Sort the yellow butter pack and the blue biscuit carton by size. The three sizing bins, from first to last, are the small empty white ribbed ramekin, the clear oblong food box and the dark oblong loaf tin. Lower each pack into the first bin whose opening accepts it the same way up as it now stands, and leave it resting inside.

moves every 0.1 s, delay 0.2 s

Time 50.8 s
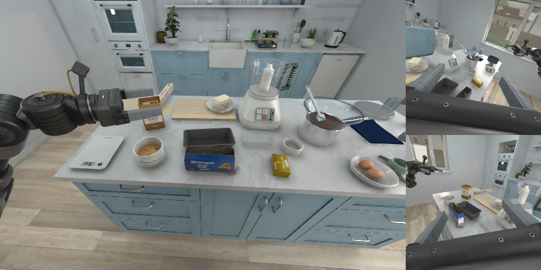C541 R615550323420507560556472578110e659580226 L472551342591507541541495409110e369588293

hold
R499509501499500499500
R497522503498499498500
R496537506498499497500
R495547508497499496500
R494555510495498495500
R492557512494497493500
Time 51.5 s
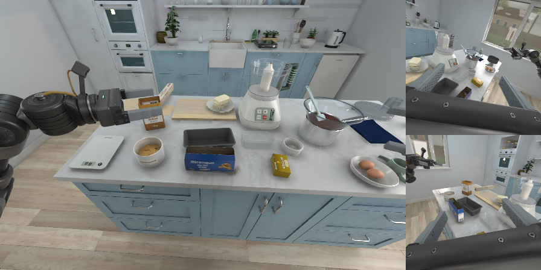C541 R613563325420512559554473580110e659582225 L472551342591507541541495409110e369588293

R489557515493497492500
R487556517492497490500
R489545516493498491500
R493529511495498493500e506462514
R496517507497499495500e504473512
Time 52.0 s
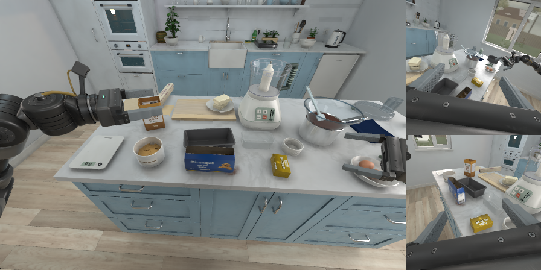C541 R608591332420529552546476585110e661572230 L472551342591507541541495409110e369588293

R497512505497499496500e501488511
R497511506497500497500e500503512
R496512507497499496500
R496513507497499496500
R495513507497499496500
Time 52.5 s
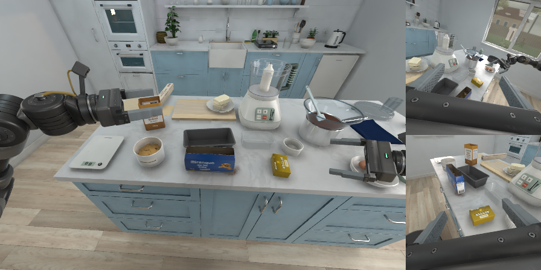C541 R606598336421538548543477587110e662567236 L472550342591507541541495409110e369588293

R493517510495498494500e493524526
R489523516492497490500e488528542
R486526521489495487500e485519554
R484525523488495486500e484506559
R484521523488495485500e482497561
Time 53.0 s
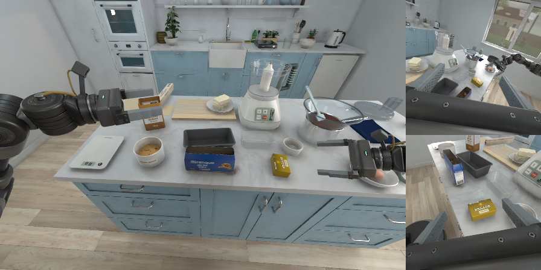C541 R602608342425552540536482592110e657579252 L472551342591507541541495409110e368588293

R485518521488495484500e480489559
R487517520488495484500e478483556
R488518518488495485500e477479550
R490518516490496487500e478481542
R492517513492496489500e479485535
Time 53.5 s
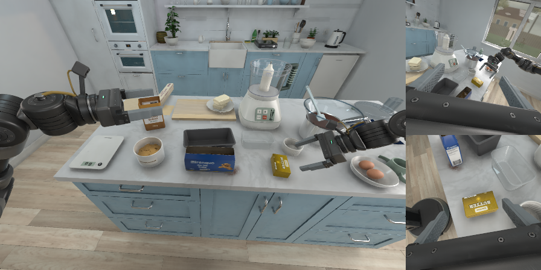C541 R595618353439576520524494597110e647573280 L472551342591507541541495409110e369588293

R495513509494497492500e483489525
R498507504e491494513
R500502501499500498500e497498503
Re500499500
hold
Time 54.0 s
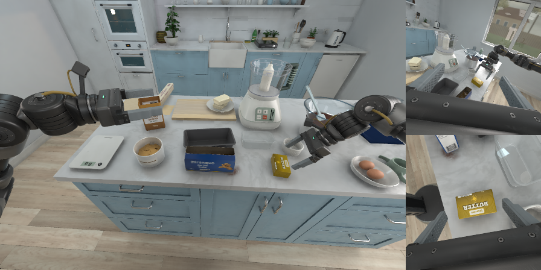C541 R592624356447584510519500598110e640569290 L472551342591507541541495409110e369588293

hold
R493513502e499502500
R487525504e497503502
R484530504e496503503
R486526503e496505503
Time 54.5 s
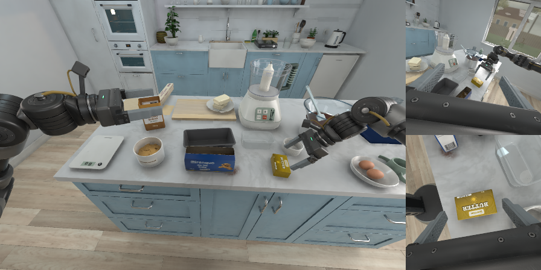C541 R591627357448585510519500598110e640569291 L472551342591507541541495409110e369588293

R489521502e497503502
R491517501
R495510501
hold
hold
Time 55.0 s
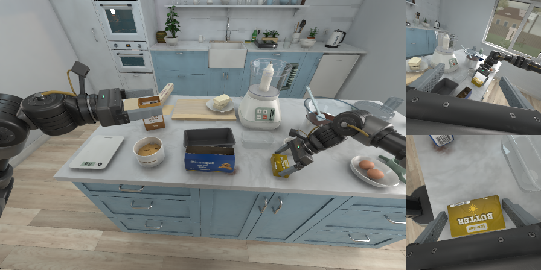C541 R585638358448585510519500598110e638571293 L472550342591507541541495409110e369588293

R500500500500500500482
hold
hold
hold
hold
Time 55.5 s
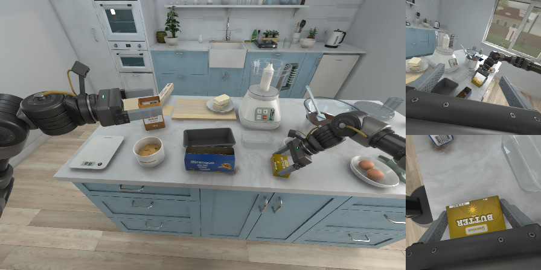C541 R585639358448585510520500598100e638571293 L472550342591507541541495409110e369588293

hold
R500490499500500500490
R500478500
R499464503501503500500
R497456507500506500500e503476500
R495457512500512500500e502477501
R493464518500517500500e500481503
R491476522500520500500
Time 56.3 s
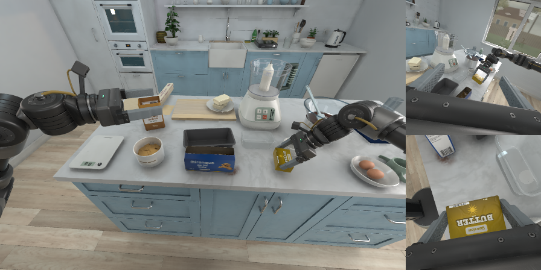C541 R584627359448584513524500597099e639565292 L472550342591507541541495409110e369588293

R491485522500521500500
R491490522501521500500
R492494522501521500500
R492496521500521501500
R492497521500521500500
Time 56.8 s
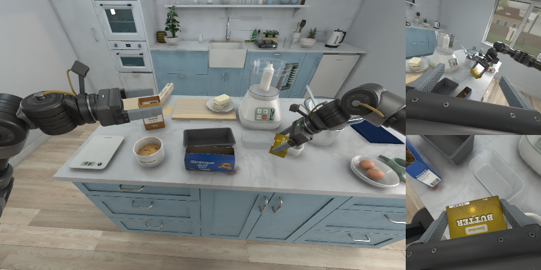C542 R580615370455585529554500584099e637560295 L472550342591507541541495409110e369588293

R493499521500521500500
R493500521500521500500
R493500520500521500500
R493500520501521499500
R493501519501520499500
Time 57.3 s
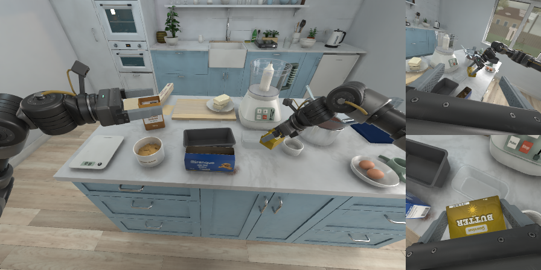C541 R577615381468585543581501559099e632561300 L472550342591507541541495409110e369588293

R493502519500520500500
R494503519500521500500
R494504518500521500500
R494505516500520500500
R495506515500518500500
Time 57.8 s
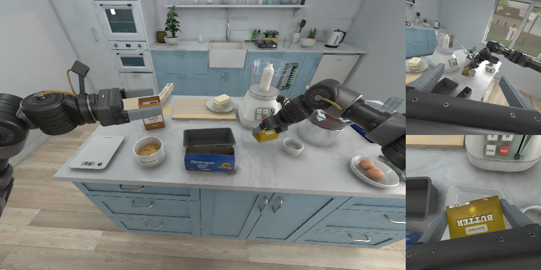C541 R573616391485585551596500527099e621561308 L472550342591507541541495409110e369588293

R496506513500515499500
R497505509500512499500
R498502505501508500500
hold
R500499499500500500500
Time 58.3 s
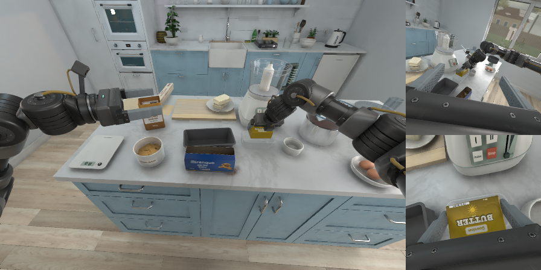C542 R571619398501585553600500498099e610562315 L472550342591507541541495409110e369588293

hold
hold
R500512500
R500525500
R500533499
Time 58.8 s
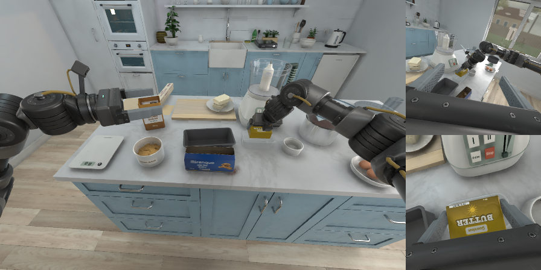C541 R571620398503584553600500495099e609563316 L472550342591507541541495409110e369588293

R500530500
R500524500
R500518499
R500512499
R500510499
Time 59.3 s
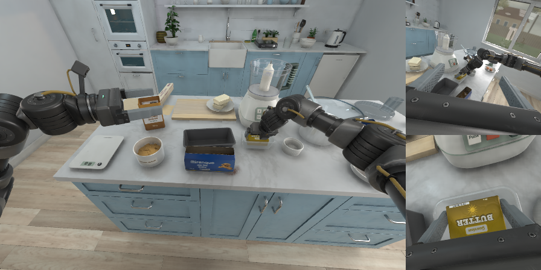C542 R571634399503585553600500495099e608571315 L472550342591507541541495409110e369588293

R500505499
hold
hold
hold
R500501500500500500514
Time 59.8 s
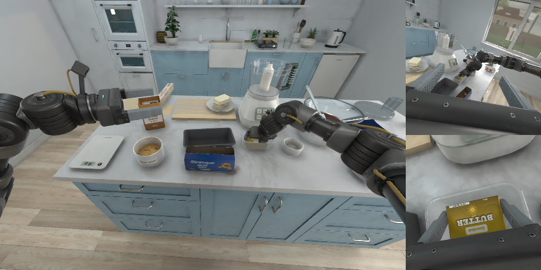C541 R571637398502584554600500495099e609572314 L472550342591507541541495409110e369588293

R500501500500500500505
hold
hold
hold
hold
R500494499
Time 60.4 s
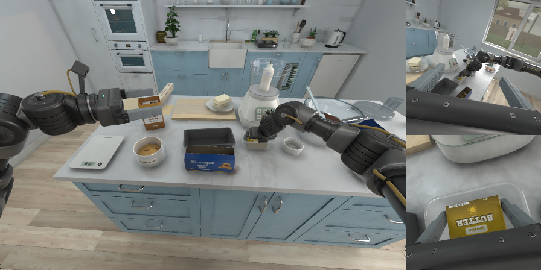C541 R571638398502584553600500495104e608573314 L472550342591507541541495409110e369588293

R500484499
R500473499
R500463499
R506460492502500500500
R514459482505500500500
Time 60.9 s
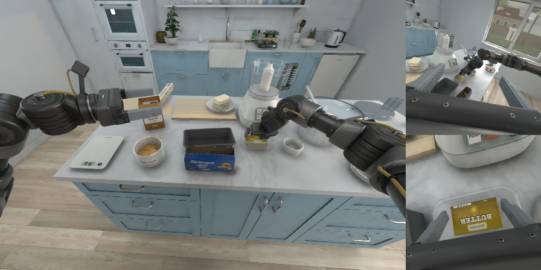C541 R571629398502584554600500495104e609568315 L472550342591507541541495409110e369588293

R524465472507500499500
R530470466509500499500e545487471
R533475462510500500500e550484463
R533477461510500500500
R532477461510500500500
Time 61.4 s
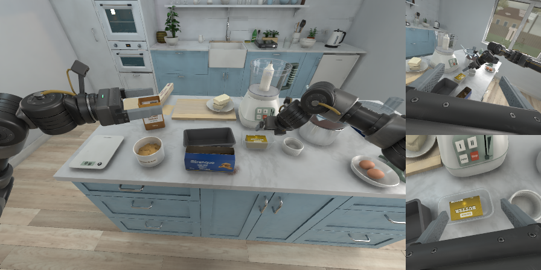C541 R580612387503578563600500495104e623561307 L472550342591507541541495409110e369588293

R532478461510500499500
R532477462510500499500
R531478463510500499500
R529479466509500500500
R525482470508500500500
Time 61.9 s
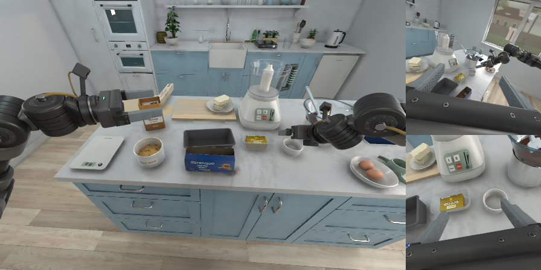C541 R598601366504564577600500495104e648559281 L472551342591507541541495409110e369589293

R518487478506500500500
R509494489
hold
hold
hold
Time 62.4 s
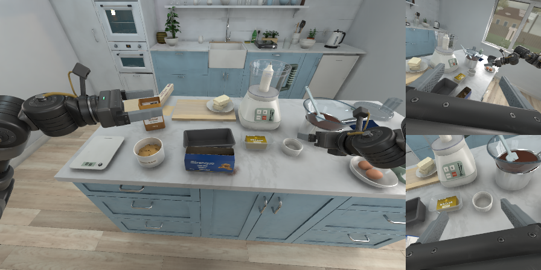C541 R605595357504557582600500495104e655558267 L472551342591507541541495409110e369589293

L505510503500503503472
L511522507499505507500
L516534512499508510500
R500500501 L518541515499510512500
R500500501 L519546516499511513500
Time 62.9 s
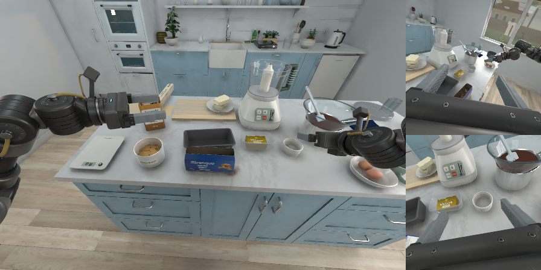C541 R605595357504557582600500495104e655558268 L475559344593515535536497407082e372590296

L520548516498511514500
L520549515498511514500
L519548515499511514500
L518549515499511515500
L516549514499511515500
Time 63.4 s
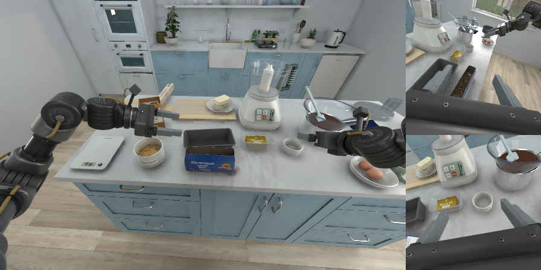C541 R605595357504557582600500495104e655558267 L485583352592536516517501401082e383590306

L514546512499510513500
L512542510499509512500e521487519
L510536508499508511500e518486516
L507529507499506509500
L504517503
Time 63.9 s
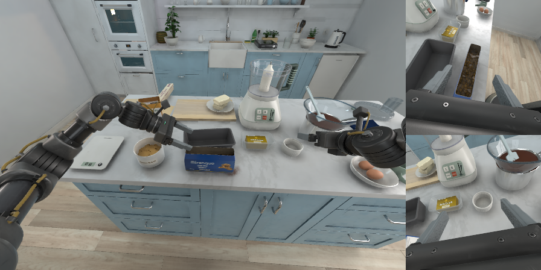C541 R605595357504557582600500495104e655558267 L492604358583556499499501400082e394584316

L501507501500501502500
hold
hold
L500499500
hold
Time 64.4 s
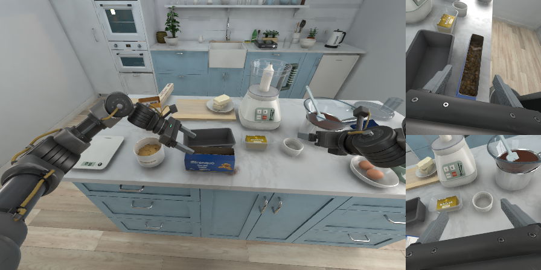C541 R605595357504557582600500495104e655558267 L493609359580559496496500400082e397583318

hold
L501499500
hold
hold
hold
L505510500
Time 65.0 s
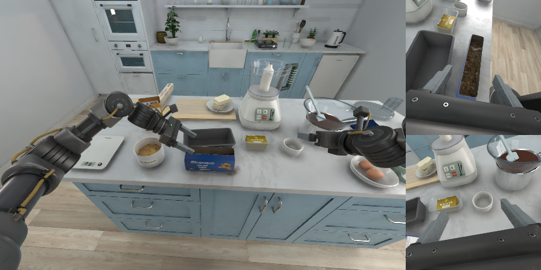C541 R605595357504557582600500495104e655558267 L493609359580559497496500400082e397583318

L510521500
L514528500
L514527500
L512523500
L509519499
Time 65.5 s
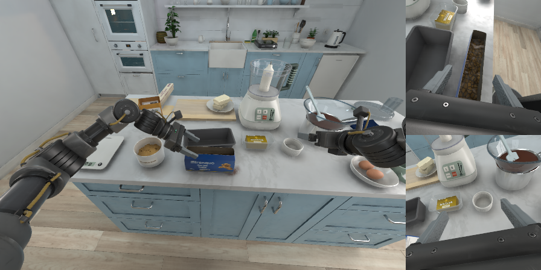C541 R605595357504557582600500495104e655558267 L497617359580559496496500400082e400587318

L507516499
L506514499
L504508500
L502503500
hold
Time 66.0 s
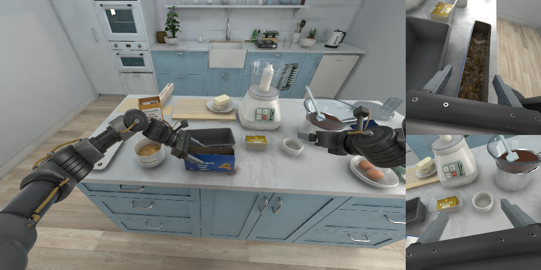C541 R605595357504557582600500495104e655558267 L502626359580559496496500400082e404592318

L500500499500500500465
hold
hold
hold
hold
hold
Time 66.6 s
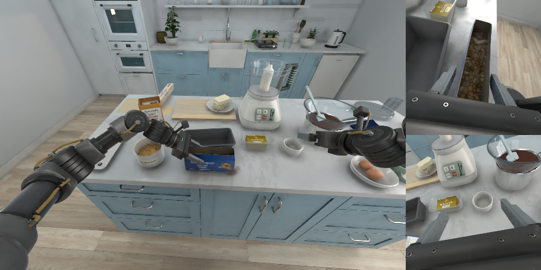C541 R605595357504557582600500495104e655558267 L502626359580559497496500400055e404592318

hold
hold
L500500500500500500490
hold
L499500500
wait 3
